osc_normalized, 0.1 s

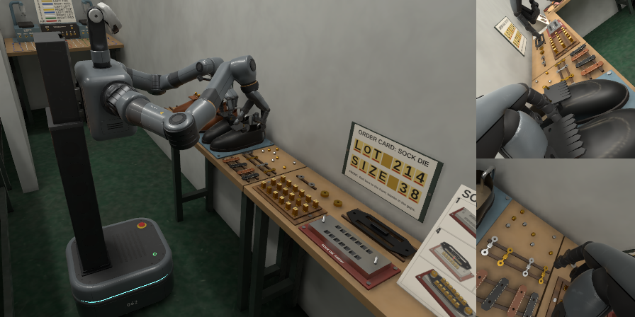R 497 -363 953, -37 -11 -92, 92 -20 -34, 71, tips 17 -13 122, 29 105 123, 6 44 75, -13 41 67. L 551 -50 884, 2 -2 -100, -22 98 -2, 33, tips 17 -12 123, 26 -78 125, 6 -45 63, -14 -43 56. Base. Camera -140 -1425 1485, 42 77 -48, 88 -47 3

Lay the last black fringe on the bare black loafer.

[0.000, 0.000, 0.000, 0.000, 0.000, 0.000, -0.47, 0.000, 0.000, 0.000, 0.000, 0.000, 0.000, 0.000, 0.000, 0.000, 0.000, 0.000, 0.000, 0.000, 0.001, -0.017, 0.013, -0.005, 0.000, 0.64, 0.000, 0.000, 0.000, 0.000, 0.000, 0.000, 0.000, 0.000, 0.000, 0.000, 0.000, 0.000, 0.000, 0.000, 0.000]
